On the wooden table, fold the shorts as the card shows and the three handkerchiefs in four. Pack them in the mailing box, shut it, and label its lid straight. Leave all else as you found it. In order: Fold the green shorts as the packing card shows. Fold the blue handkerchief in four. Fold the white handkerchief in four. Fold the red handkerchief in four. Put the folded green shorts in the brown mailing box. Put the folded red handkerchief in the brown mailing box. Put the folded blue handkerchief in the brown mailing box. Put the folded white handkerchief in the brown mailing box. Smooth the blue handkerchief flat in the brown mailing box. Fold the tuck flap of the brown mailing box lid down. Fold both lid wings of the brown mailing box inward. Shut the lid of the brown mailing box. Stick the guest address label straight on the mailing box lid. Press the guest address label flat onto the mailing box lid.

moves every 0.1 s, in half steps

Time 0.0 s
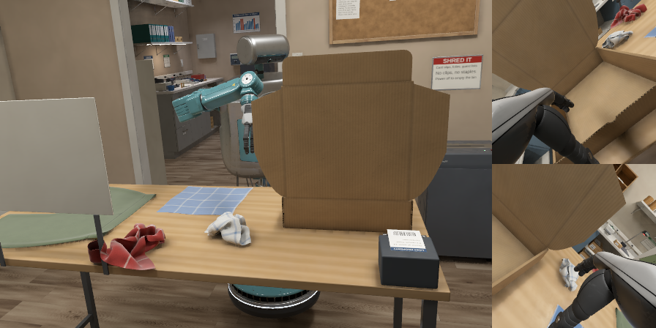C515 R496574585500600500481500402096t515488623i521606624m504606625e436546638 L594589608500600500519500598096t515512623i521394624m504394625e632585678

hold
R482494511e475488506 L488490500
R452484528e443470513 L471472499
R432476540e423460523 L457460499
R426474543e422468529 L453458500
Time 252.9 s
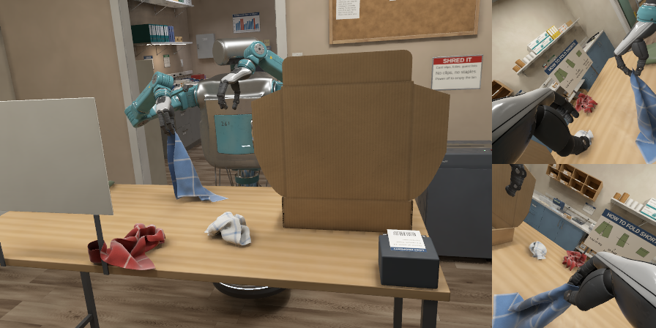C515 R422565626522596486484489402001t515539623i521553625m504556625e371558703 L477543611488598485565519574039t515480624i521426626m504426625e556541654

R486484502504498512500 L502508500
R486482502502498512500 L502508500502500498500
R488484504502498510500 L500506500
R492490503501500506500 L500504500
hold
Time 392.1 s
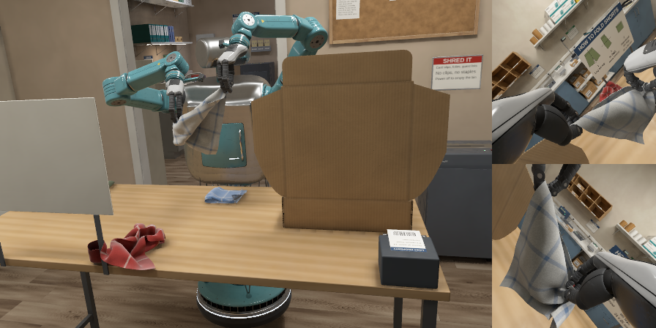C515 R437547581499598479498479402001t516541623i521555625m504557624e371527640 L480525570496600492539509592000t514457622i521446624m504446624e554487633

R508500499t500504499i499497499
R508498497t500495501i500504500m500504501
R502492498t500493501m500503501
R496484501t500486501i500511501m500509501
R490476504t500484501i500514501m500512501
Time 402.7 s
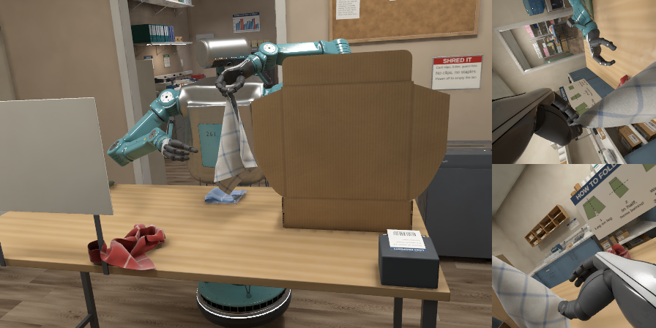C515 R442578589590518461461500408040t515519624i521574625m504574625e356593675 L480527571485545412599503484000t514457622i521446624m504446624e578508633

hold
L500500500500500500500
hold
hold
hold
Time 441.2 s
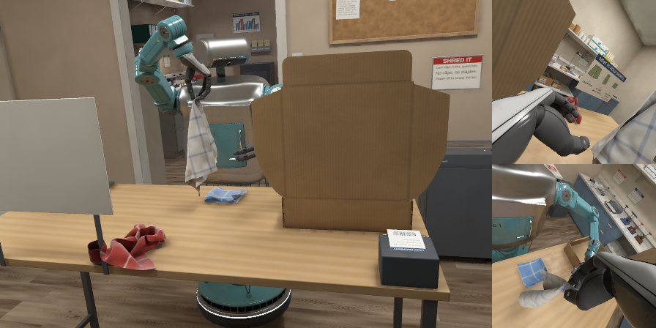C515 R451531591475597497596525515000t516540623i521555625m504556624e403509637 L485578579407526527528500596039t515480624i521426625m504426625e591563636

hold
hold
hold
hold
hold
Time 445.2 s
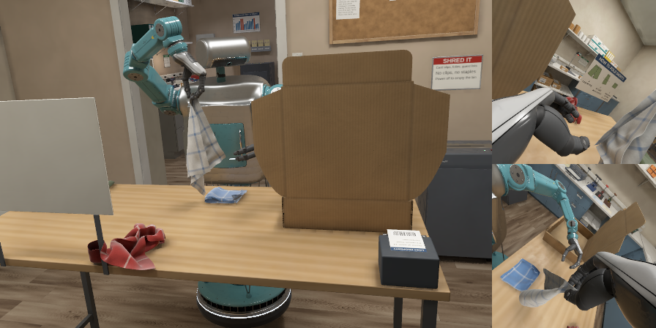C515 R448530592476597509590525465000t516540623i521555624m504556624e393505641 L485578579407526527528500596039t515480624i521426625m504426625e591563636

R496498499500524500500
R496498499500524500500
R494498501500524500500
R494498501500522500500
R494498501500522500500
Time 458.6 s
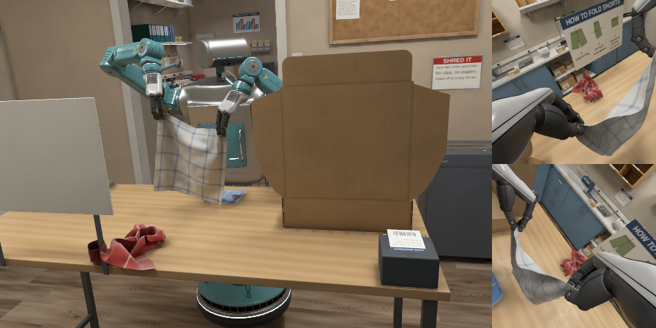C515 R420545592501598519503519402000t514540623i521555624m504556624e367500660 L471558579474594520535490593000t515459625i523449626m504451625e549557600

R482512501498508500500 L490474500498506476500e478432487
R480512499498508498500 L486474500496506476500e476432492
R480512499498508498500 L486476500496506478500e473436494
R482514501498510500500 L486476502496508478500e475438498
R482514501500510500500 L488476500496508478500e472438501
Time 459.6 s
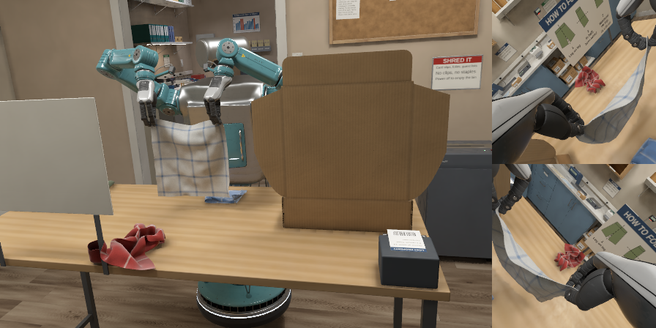C515 R413550592505599517491517402000t514540623i521555624m504556624e363502663 L468550579504598517539482590000t515459625i523449626m504451625e539533598

L500500500
hold
hold
hold
hold
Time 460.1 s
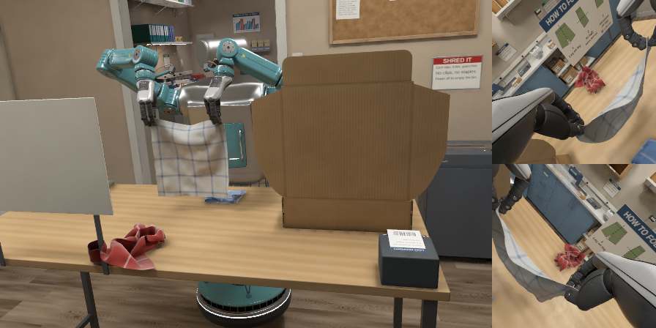C515 R413550592505599517491517402000t514540623i521555624m504556624e363502663 L468550579504598517539483590000t515459625i523449626m504451625e539533598

hold
hold
hold
hold
hold
R498506500 L502506500
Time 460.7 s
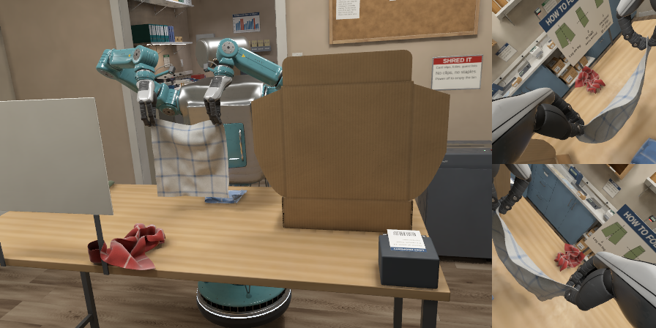C515 R413550592505599516491517402000t514540623i521555624m504556624e363502663 L468550579504598517539483590000t515459625i523449626m504451625e539533598

R496512501 L504514499e511498502
R494516501 L504516499e515496504
R496516503 L504516499e515496504
R496516503 L504516499e511500502
R496514501 L504514499
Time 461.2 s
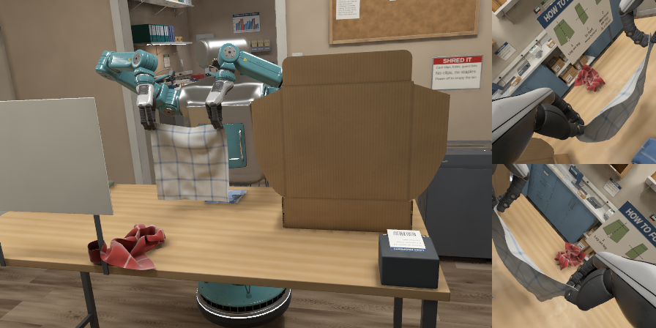C515 R412554593505599516491517402000t514540623i521555624m504556624e361504663 L469554578504598517539483590000t515459625i523449626m504451625e543533598

R498510500 L502508500
hold
R500500500
hold
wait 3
R500520498 L499520496
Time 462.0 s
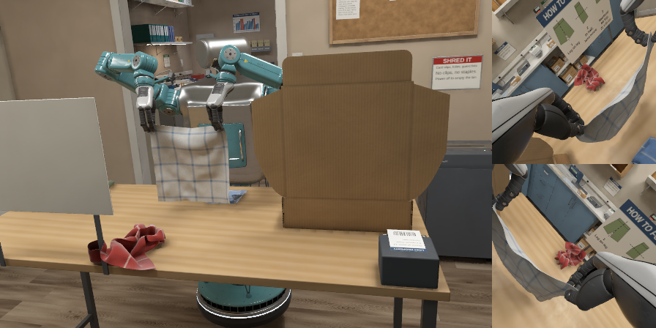C515 R412555593505599516491517402000t514540623i521555624m504556624e361504663 L469555578504598517539483590000t515459625i523449626m504451625e543534598

R499538494 L499538492
R496546487 L498546486
R495542481 L497542480
R493536473e507512481 L495536472
R494530466 L494530466
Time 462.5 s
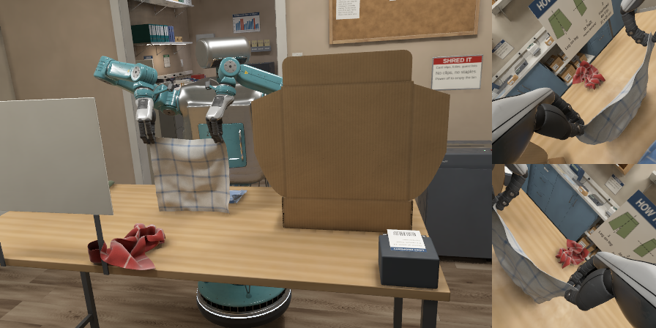C515 R411565589505598517491517402000t514540623i521555624m504556624e361508659 L468565574504598517539482590000t515459625i523449626m504451625e544540598

R492526463 L492526463
R492526461 L492526463
R492528463 L492528463
R492530465 L492530463
R492532465 L492532465
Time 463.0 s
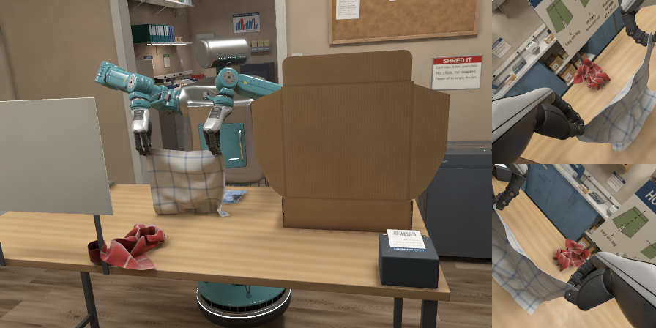C515 R409572579505598517491517402000t514540623i521555624m504556624e363513652 L466572564504598518539482590000t515459625i523449626m504451625e541544597

R492532463 L494534464
R494532463 L494532464
R494532464e516516477 L492532465
R492532465 L492532465
R492532465 L492532465
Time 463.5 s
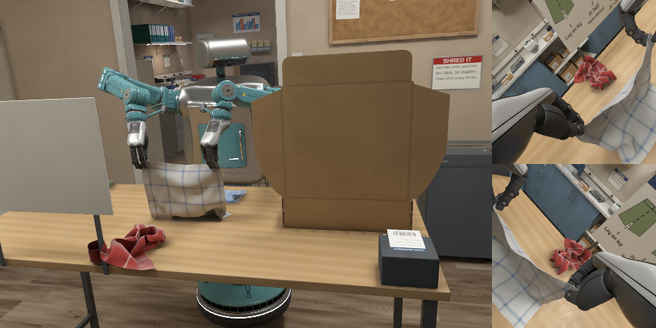C515 R407581569505598517491517402000t514540623i521555624m504556624e367519646 L465581555504598518539482590000t515459625i523449626m504451625e537548596

R492532465 L492532465
R492532465 L494532464e484506499
R492532465 L494532463
R494532464 L492532465
R494532463 L492534465
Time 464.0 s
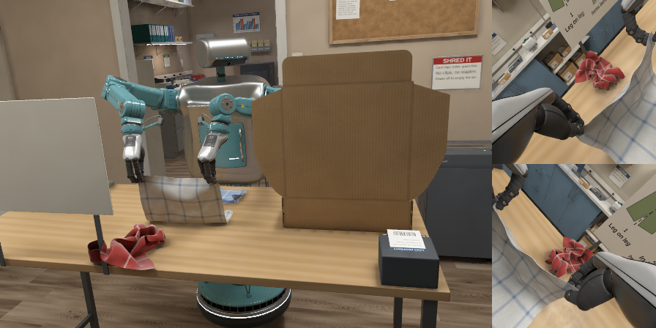C515 R405590560505598517491517402000t514540623i521555624m504556624e372526640 L463590545504598518539482590000t515459625i523449626m504451625e532551596

R492532463 L492532465
R492532465 L494530464
R493532467496500503500 L494532466496500501500
R497532480488500504500 L497534480488500502500
R499532494483500505500 L499532494483500505500
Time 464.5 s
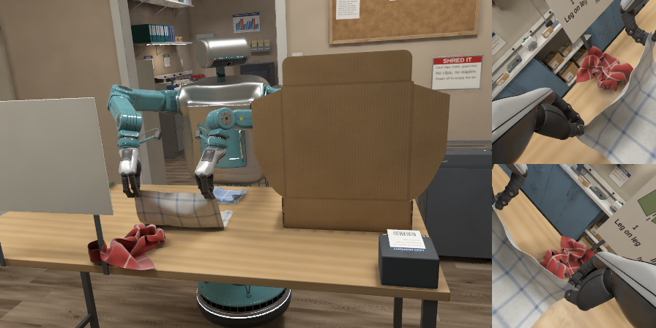C515 R404598551504599514491514401000t514540623i521555624m504556624e376534635 L461598537504599515539485591000t515459625i523449626m504451625e527554596

R501520504487500504500 L500518502487500504500
R500506502494500501500e496492503
L500502500
hold
hold
hold
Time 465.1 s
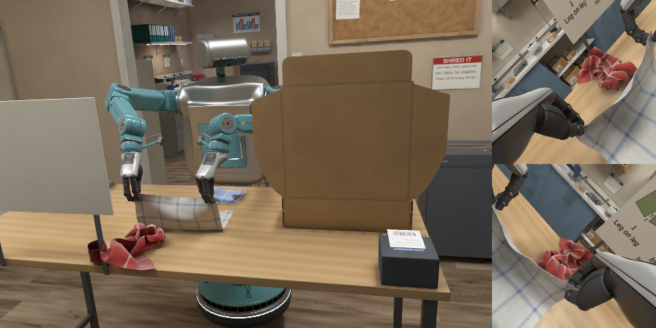C515 R404601551502600508491508401000t514540623i521555624m504556624e375533636 L461601537502600509540491591000t515459625i523449626m504451625e530557596

hold
hold
R504502513492500503500 L505502515492500501500
R507504529485500505500 L509502533484500503500
R510504537481500505500e466480526 L511504541481500505500e556508509
R510504537480500503500e462496527 L511502541481500505500
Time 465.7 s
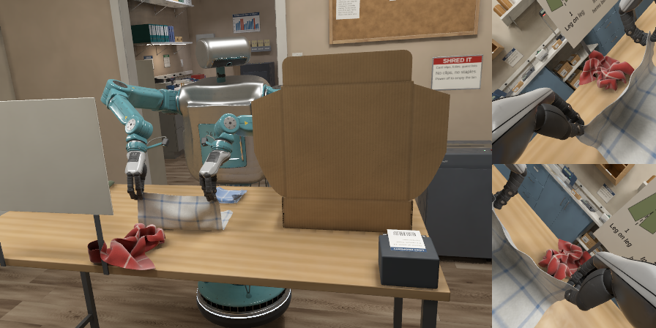C515 R405602556499600497491496400000t514540623i521555624m504556624e370529639 L463601543499600497540503592000t515459625i523449626m504451625e538558597

R510506535480500503500 L510506539481500505500
R510506535481500505500 L511508541481500505500
R510510537483500505500 L511512541482500503500
R510518539482500503500 L513516542482500503500
R510522537482500503500 L511520543482500503500
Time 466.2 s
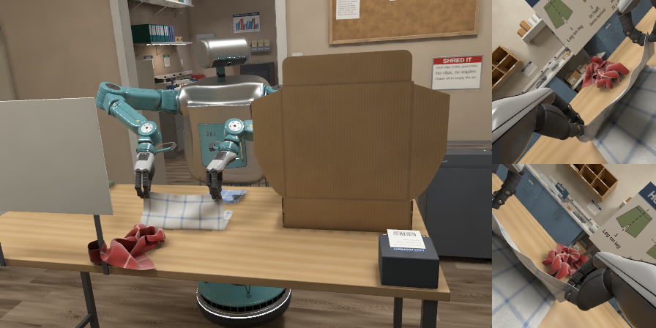C515 R407605566496598479491479403000t514540623i521555624m504556624e362532645 L465604553495598479539521590000t515459625i523449626m504451625e549563600

R510520537482500503500 L511522543482500503500
R510520537482500503500e483528509 L513522542482500503500
R512522537482500503500e487528506 L513522540482500503500
R510524535483500505500e490532504 L510524537482500503500
R507528531483500505500e494536501 L507528533484500503500
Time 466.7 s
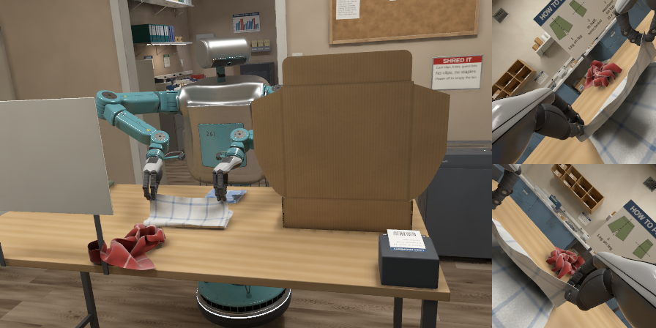C515 R410610574493593463492462408000t514540623i521555624m504556624e358540647 L468610563492593463538537585000t515459625i523449626m504451625e555570605

R507530529482500503500e496538501 L507530533484500503500
R507530529482500503500 L507530531482498503500
R507530529484500503500 L507530531482498503500
R507528527484500503500e497548505 L507528529484500503500e504524512
R505518517e497536505 L505518517
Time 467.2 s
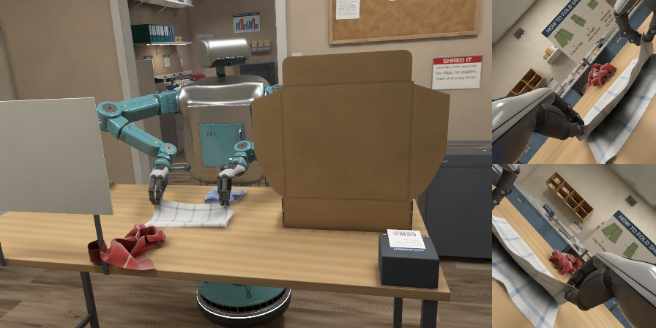C515 R412617581491586450493449414000t514540623i521555624m504556624e357551647 L470617571490586450537550579000t515459625i523449626m504451625e557578609

hold
L500500502
hold
hold
hold
R501510508496500501500 L501510506496500501500
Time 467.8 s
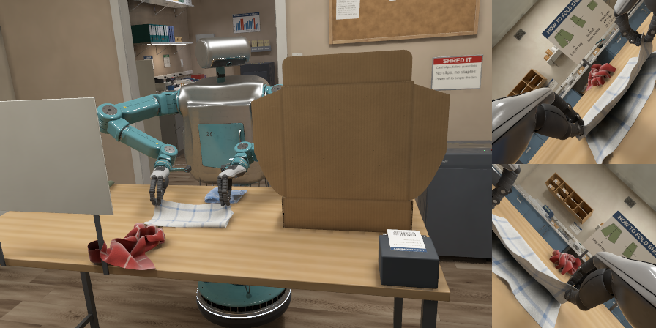C515 R412617582491586449493449414000t514540623i521555624m504556624e357553647 L470617571490586450537550579000t515459625i523449626m504451625e557578609

R503520516494500501500 L502520514494500501500
R505524517494500501500 L505526519494500501500
R505522517494500501500e499532506 L505524519494500501500
R503524518494500501500e498538511 L505524517494500501500
R503522518494500501500e498536512 L503522518494500501500
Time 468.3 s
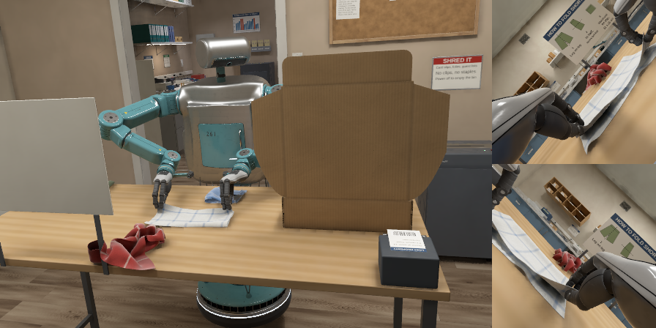C515 R413623586490583445494444417000t514540623i521555624m504556624e357560649 L471623575489583446536554576000t515459625i523449626m504451625e557583612

R502514510 L502512510
L501504504498500500500
R500500500
hold
hold
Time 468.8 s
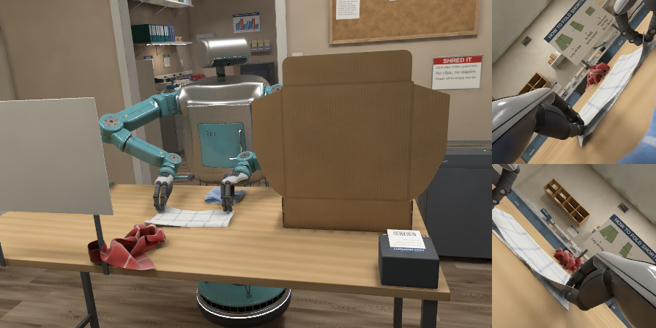C515 R413625587490582444494443418000t514540623i521555624m504556624e357563650 L471624576489582444536556575000t515459625i523449626m504451625e557584613

R501500504 L501500504
R501500506 Lt501486495i498509497
R500498502t501503499i500498499m500499500 L498498502t501491497i498505498m500500499
R501494494t501497500i500502500m500502500 L497494496t501495498i498502499m500498499
R500490488t501489502i500510501m500509501 L496490490t501505499i499490501m500491500
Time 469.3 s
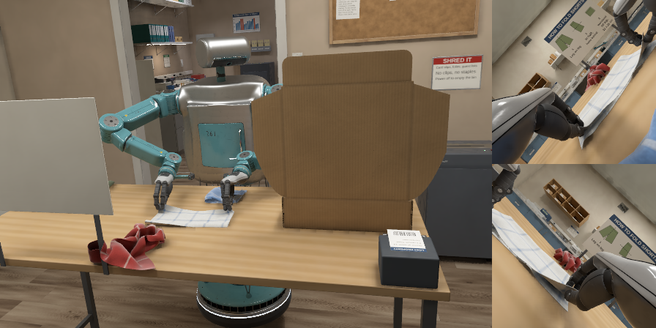C515 R413624587490582444494443418002t515539623i521555624m504557625e357563650 L471624576489582444536556575000t514460625i521451625m504449625e557584613

R500490488t501492502i500506501m500505501 L494490489t501498499i500497500m500498500
R499492492t500490502i500509501m500508501 L495492493t502503499i500490500m500493501
R500496498t500493500i500506500m500505500 L498496498t501509499i500485498m500491500
R502498514 L502498514t501516498i500478497m500487500
R507498527 L507498527t500511500i500487499
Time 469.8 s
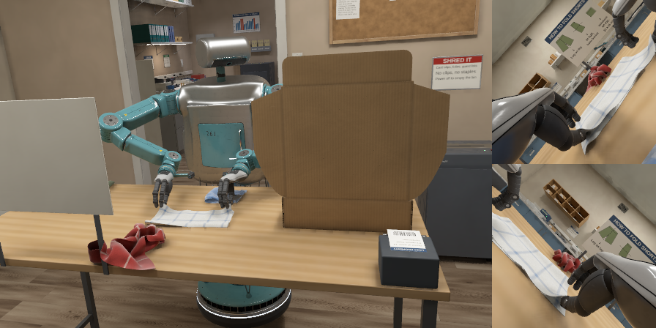C515 R413622587490582444494443418024t515527624i521566625m504566625e357562650 L470622576489582444536556575016t515468624i521436624m504438625e557584612

R508498535t500499500m500501500e496504503 L508498535i500496501
R508494535t500499500i500501500m500502500e498502502 L508494535m500497500
R504482526e494494503 L506484525
R503470516t500498500i500502500m500502500e492486503 L503470516t500501500i501500500m500498500
R502464510e492482503 L500462510i500499500
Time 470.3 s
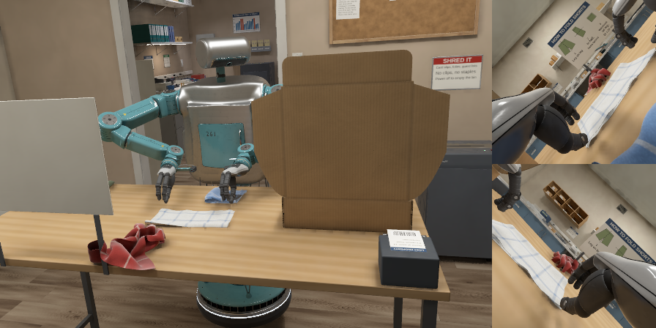C515 R415618594490582443494443418028t515525624i521568625m504569625e355561651 L472617584489582444536556575028t515475624i521431625m504431625e558585613

R501462508500498502500t500498500i500502500m500502500e490476504 L501462508502500498500t500502500i500498500m500498500
R499462504508492501500m500501500e482462513 L502462500508508497500
R494464499516486499500t500498500i500502500m500502500e471446523 L502464489515514495500t500502500i500498500m500498500
R491464497520482499500m500501500 L504464485521518492500i500499500
R491466497522482500500t500498500i500502500m500502500 L502466488521518492500t500502500i500499500
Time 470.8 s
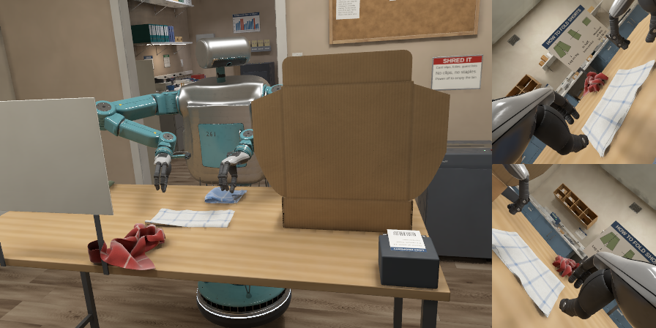C515 R413608595495588452503453412033t515523624i521571625m504571625e350550655 L472608583488589455546545576033t515477624i521429625m504429625e562576611

R494464499522482500500m500501500 L502464488521518494500i500499500m500499500e525440492
R494466499522480498500t500498500m500502500 L502464488521518494500t500502500i500498500m500498500
R491466497522480498500i500501500m500501500 L504464485521518492500
R491466497522482500500t500498500i500502500m500502500 L502466486521518492500t500502500i500498500
R493464497522482500500m500501500e498438523 L502464486521518494500i500499500m500499500
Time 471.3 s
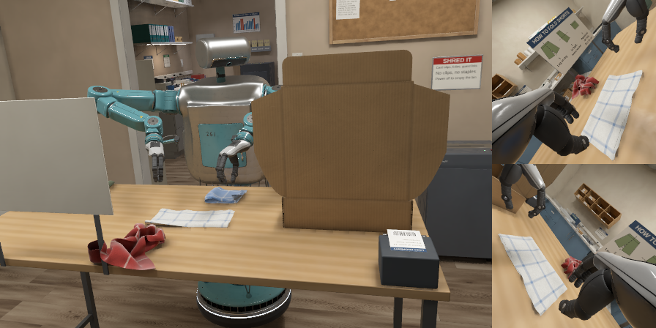C515 R412600595501595469518469407037t515521624i521573625m504573625e345535663 L473600580488595473560529575037t515479624i521427625m504427625e567562609

R491464497522482498500t500498500m500501500e504438522 L504466485521518494500t500502500i500499500m500499500e508470501
R491466497522482498500m500501500e505446519 L504466487519518495500i500499500m500499500e508460499
R493470497520482499500e505460515 L500470488519518495500
R497478496512488500500e503478508 L501478492
Re500494502 L500492498506504499500
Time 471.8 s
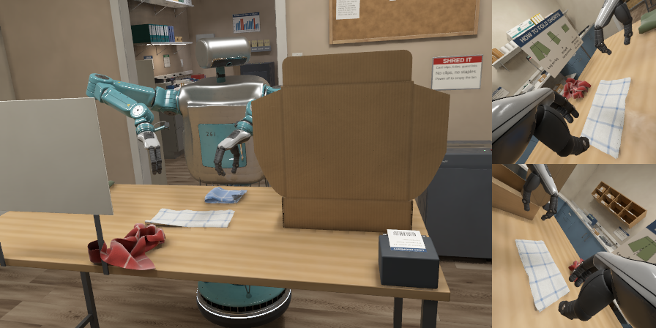C515 R411592595505599486532485407040t515519624i521574625m504574626e346523668 L473592578490599490571514569040t515481624i521426625m504426625e569552609

hold
hold
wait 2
B501500500
B510500500
R500500500 L500500500 B524500500
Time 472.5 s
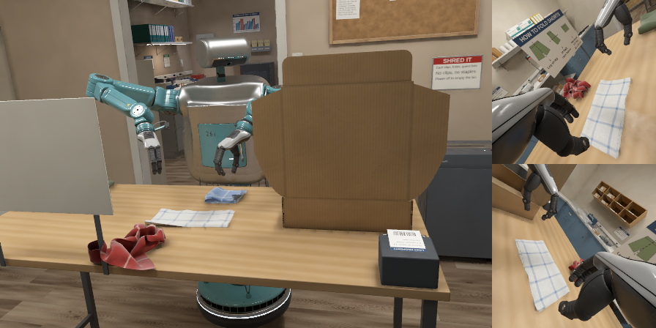C515 R410592595504599486532486406040t515519624i521574625m504574626e346523666 L473592578490599491572514569040t515481624i521426625m504426625e568552607

B536500500
B539500500
B531500500
B515500500
hold
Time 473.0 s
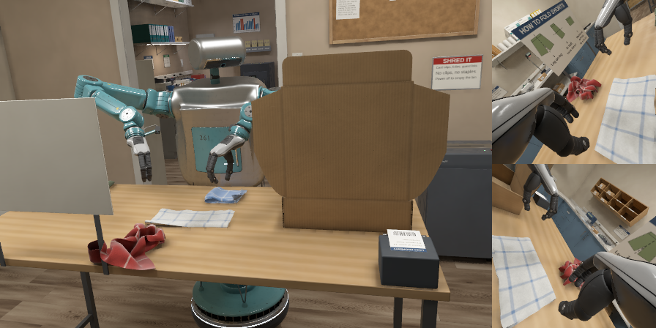C515 R406593577505599487532486406040t515519624i521574625m504574626e342523650 L469593560490599491572513569040t515481624i521426625m504426625e564552591

hold
hold
hold
hold
hold
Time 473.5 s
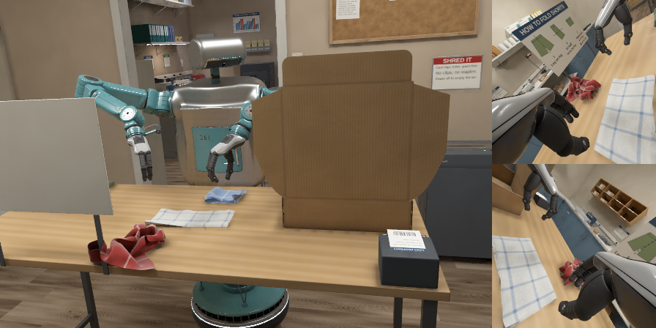C515 R406592578504599486532486406040t515519624i521574625m504574626e342523651 L469592561490599491572513569040t515481624i521426625m504426625e564552592

hold
hold
R530510487502486502500 L501510506500512498500
R559518474503472504500 L502518514502526498500
R572522468503466504500 L505524515502532498500
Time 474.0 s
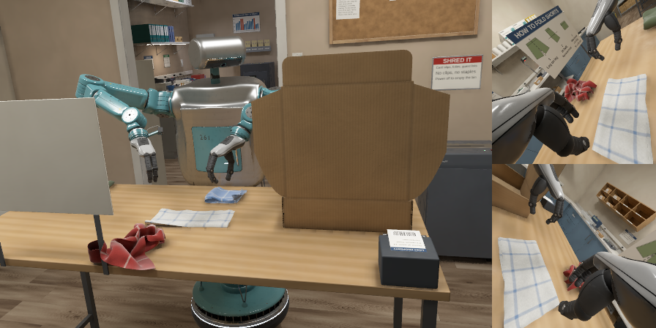C515 R412594576504599488542487410040t515519624i521574625m504574626e346523645 L469594563490599492578512562040t515481624i521426625m504426625e565553593

R572520468503466504500 L505522517501532496500
R572520468503466504500 L503522518501530496500
R572522468503466504500e557506440 L503522516501530496500
R572522468503466504500e547530444 L505522515501532496500
R570522468503466504500e548536448 L503522518501532496500
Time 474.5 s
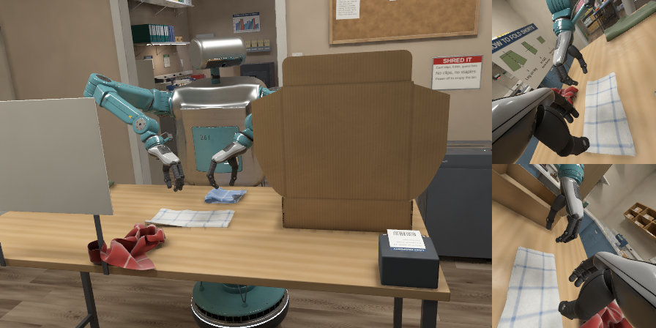C515 R431600568504600493568492427040t515519624i521574625m504574626e360524628 L470600567493600496593508537040t515481624i521426625m504426625e567554594

R570522468503466504500 L503522518502530498500
R572520468502466502500 L503522518502530498500
R572522468502466502500 L503522516501532496500
R570522468503466504500 L501522516501532496500
R570522468503466504500 L503522518501530496500
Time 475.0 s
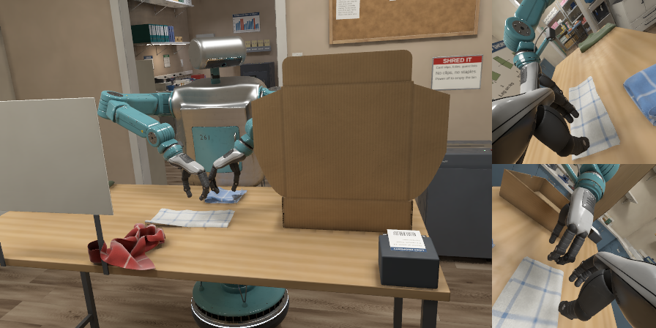C515 R450606560502600497587497451040t515519624i521574625m504574626e375539616 L471606572495600499599505509040t515481624i521426625m504426625e566556593

R572522468503466504500 L505522517499530496500
R572522468501466504500 L503522518499532496500
R566520471501468504500 L503520516501530496500e487504492
R541512481500480502500 L502514510502518498500e491500493
R515504493
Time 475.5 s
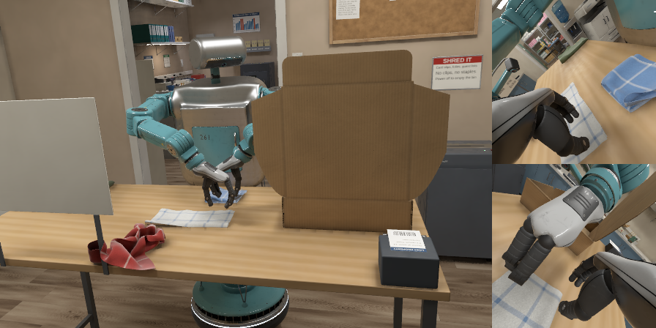C515 R467611553500600500597500477040t515519624i521574625m504574626e398552610 L472611576498600500599502484040t515481624i521426625m504426625e563557592

hold
hold
hold
R500506500 L500506500
R500512500 L500512500
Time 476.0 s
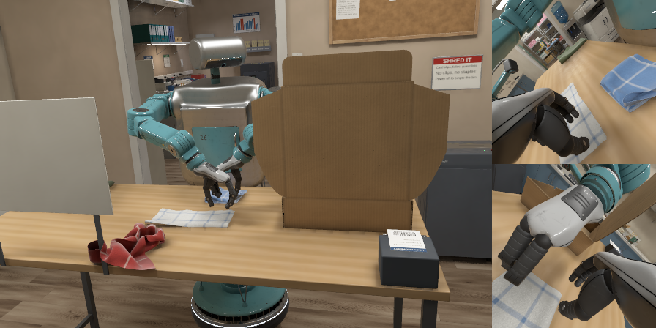C515 R467611553500600500597500477040t515519624i521574625m504574626e398552610 L472612576498600500599502484040t515481624i521426625m504426625e563558592

R500514500e502518502 L500514500
R502514502e502520502 L502514500
R500514502 L500514500
R500514500 L500514500
R500514500 L500514500
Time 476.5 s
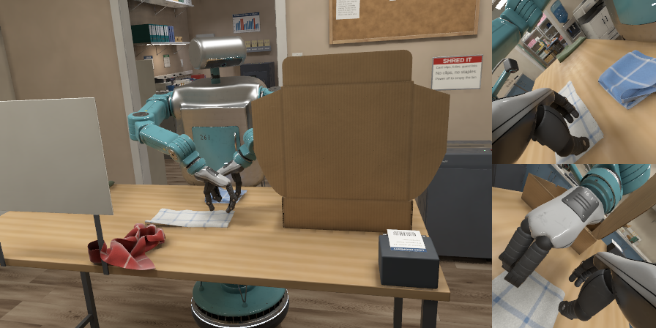C515 R467615553500600500597500477040t515519624i521574625m504574626e399556610 L472615576498600500599502484040t515481624i521426625m504426625e563559592

R502514502 L502514500
R502514502 L500514500
R500514502 L500514500
R500514502e502518502 L500514500
R502514502e503520504 L502512500
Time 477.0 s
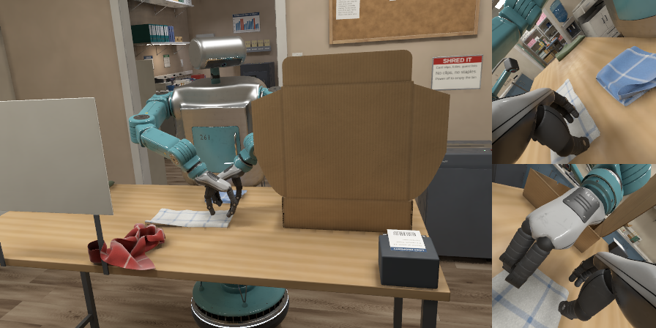C515 R468619553500600500597500477040t515519624i521574625m504574626e399559610 L472619576498600500599502484040t515481624i521426625m504426625e563561592

R502514500 L500512500
R502514500 L500514500
R500512502 L500514502
R500512502 L500514502
R500514502 L500514500
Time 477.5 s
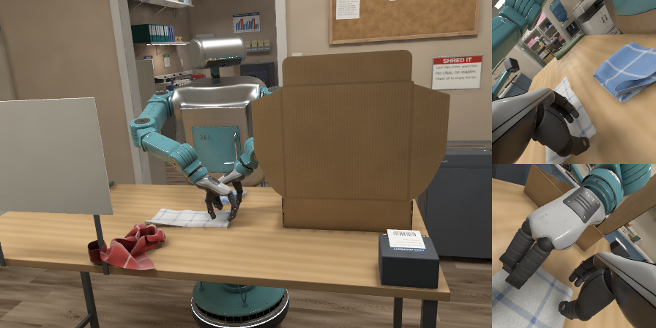C515 R468622554500600500597500477040t515519624i521574625m504574626e400562611 L472623576498600500599502484040t515481624i521426625m504426625e563562592

R502514502 L500514500
R502514500 L500514500
R502514500 L500514500
R502514502 L502514500
R500514502 L502512500
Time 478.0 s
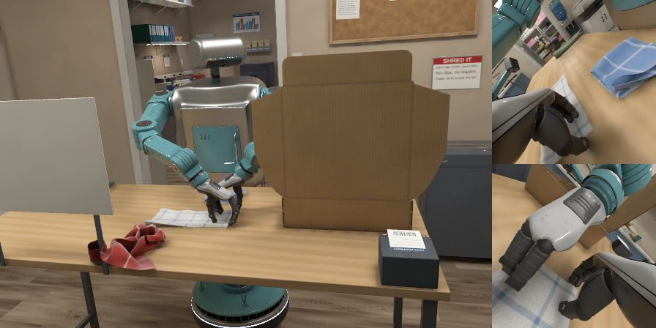C515 R469626554500600500597500477040t515519624i521574625m504574626e401564611 L472626576498600500599502484040t515481624i521426625m504426625e562564593

R500514502 L500512500
R500514500 L500516500
R500514500 L502518500
Rt502501501
Ri500501500 Lm500499500
hold
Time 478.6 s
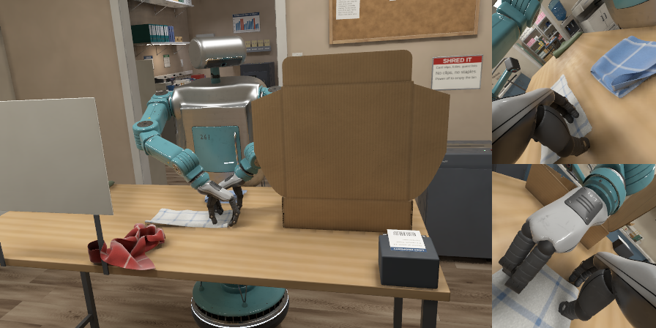C515 R469627554499600499597500477040t514519624i521574625m504574625e402565612 L472627576498600500599502484040t515481624i521426625m504426625e562564593

Lt500499501
R498516500t502502500i500499500m500499500
R496516501t502508499i500495499m500497499 L500516500t501494500i500504500m500502500
R494516501t501504500i500496500m500497500 L498518500t501485497i500509498m500505499
R494516501502500500500t502510498i500496499m500497499 L496518501t502474493i499516496m500509498
R496516501t502518496i499491498m500495498 L496516503501500504500t502473493i499515496m500508498
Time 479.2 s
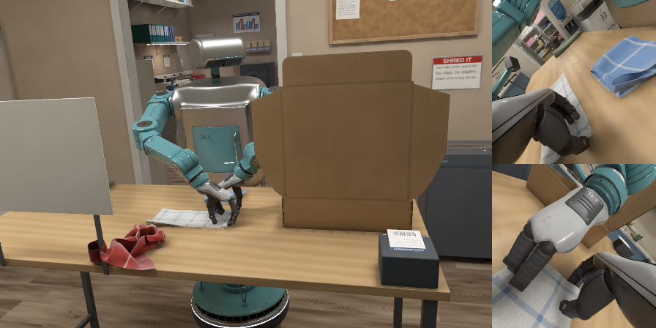C515 R468627554499600499597501477035t514521624i521571625m504572625e401564611 L472627576499600500599501484035t515480624i521431624m504429624e561564592

R494516501t504529491i499483495m500491497 L494514503t502473491i499514496m500508498
R492514501t503527491i499482496m500491498 Lt502483494i500511497m500507499
R490512502500500502500t502519493i500485496m500492498 L500510500502500502500t501492498i500507499
R492508501501500504500t501511496i500490497m500493499 L500508500502500502500t500494499m500504500
R492508499t501509498i500491498m500495500 L498508502t500496500i500506500m500503501
